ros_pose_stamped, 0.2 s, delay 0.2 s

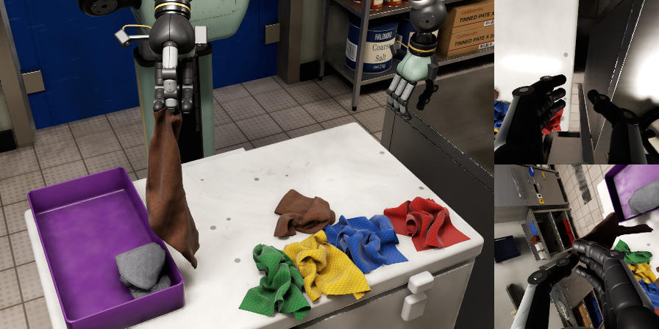R 695 -269 1256, 67 -30 -68, -62 27 -74, 0, tips 0 -6 143, 23 3 144, 0 11 147, -23 3 145. L 555 368 1003, 0 1 -100, 0 100 1, 34, tips 0 26 145, 23 -25 147, 0 -25 147, -23 -25 147. Base. Camera 1524 -527 1780, -72 34 -60, 43 90 0
right_pose: {position: {x: 0.6950, y: -0.2690, z: 1.2556}, orientation: {x: -0.500, y: 0.767, z: -0.339, w: 0.216}}
right_gripper: {position: 0.0000}
right_thumb: {thumb_x: 0.0000, thumb_y: -0.0059, thumb_z: 0.1431}
right_index: {index_x: 0.0230, index_y: 0.0033, index_z: 0.1441}
right_middle: {middle_x: 0.0000, middle_y: 0.0107, middle_z: 0.1472}
right_ring: {ring_x: -0.0230, ring_y: 0.0029, ring_z: 0.1446}
left_pose: {position: {x: 0.5550, y: 0.3682, z: 1.0026}, orientation: {x: -0.002, y: -1.000, z: -0.005, w: 0.001}}
left_gripper: {position: 0.0338}
left_thumb: {thumb_x: 0.0000, thumb_y: 0.0264, thumb_z: 0.1450}
left_index: {index_x: 0.0230, index_y: -0.0248, index_z: 0.1467}
left_middle: {middle_x: 0.0000, middle_y: -0.0251, middle_z: 0.1470}
left_ring: {ring_x: -0.0230, ring_y: -0.0247, ring_z: 0.1467}
base: {forward: 0.0000, left: 0.0000, turn_left: 0.000}

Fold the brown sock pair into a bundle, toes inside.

right_pose: {position: {x: 0.7016, y: -0.2759, z: 1.2412}, orientation: {x: -0.508, y: 0.762, z: -0.337, w: 0.218}}
right_thumb: {thumb_x: 0.0000, thumb_y: 0.0002, thumb_z: 0.1400}
right_middle: {middle_x: 0.0000, middle_y: 0.0030, middle_z: 0.1440}
right_ring: {ring_x: -0.0230, ring_y: 0.0033, ring_z: 0.1443}
left_pose: {position: {x: 0.5553, y: 0.3682, z: 1.0023}, orientation: {x: -0.002, y: -1.000, z: -0.005, w: 0.001}}
left_gripper: {position: 0.0335}
left_thumb: {thumb_x: 0.0000, thumb_y: 0.0265, thumb_z: 0.1449}
left_middle: {middle_x: 0.0000, middle_y: -0.0252, middle_z: 0.1469}
left_ring: {ring_x: -0.0230, ring_y: -0.0248, ring_z: 0.1466}
base: {forward: -0.0002, left: 0.0000, turn_left: 0.000}
